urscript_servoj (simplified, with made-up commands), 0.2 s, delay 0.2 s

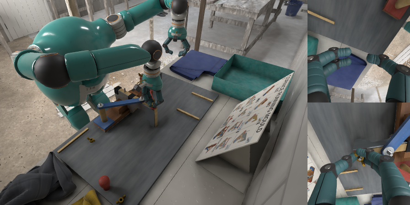R joints 133 43 -89 88 -71 84 80, 514 -10 149, 0 -1 -100, -99 15 0, 3, tips 0 -11 145, 12 2 142, -12 16 147. L joints 113 96 -65 117 -69 98 -109, 428 304 204, 0 -1 -100, -94 -35 1, 28, tips 0 24 129, 12 -22 131, -12 -22 131. Torso joints 376. Base. Camera 871 -473 686, -45 59 -67, 81 59 -2
right: servoj([2.3162, 0.7493, -1.5595, 1.5348, -1.2312, 1.4674, 1.3931])
right: rq_move(250)
right: set_thumb([0.000, -0.011, 0.145])
right: set_index([0.012, 0.002, 0.142])
right: set_middle([-0.012, 0.016, 0.147])
left: servoj([1.9809, 1.6677, -1.1295, 2.0415, -1.2014, 1.7125, -1.9003])
left: rq_move(198)
left: set_thumb([0.000, 0.024, 0.129])
left: set_index([0.012, -0.022, 0.131])
left: set_middle([-0.012, -0.022, 0.131])
set_torso([0.376])
set_base([0.000, 0.000, 0.0000])

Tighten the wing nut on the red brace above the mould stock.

right: servoj([2.3018, 0.7438, -1.5361, 1.5289, -1.2440, 1.4764, 1.2154])
right: rq_move(237)
right: set_thumb([0.000, -0.015, 0.145])
right: set_index([0.012, 0.004, 0.142])
right: set_middle([-0.012, 0.021, 0.147])
left: servoj([1.9805, 1.6680, -1.1297, 2.0409, -1.2016, 1.7123, -1.9013])
left: rq_move(197)
left: set_thumb([0.000, 0.023, 0.129])
set_base([0.000, 0.000, 0.0004])
